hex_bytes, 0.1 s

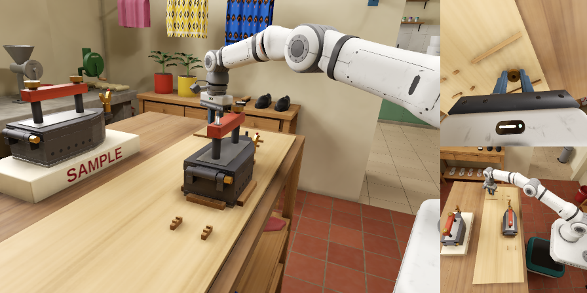R -3 292 975, 0 100 0, -70 0 72, 26. Camera 1139, 2 34 94, 100 -5 0

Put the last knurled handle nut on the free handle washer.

8097F87D3800800800CD5
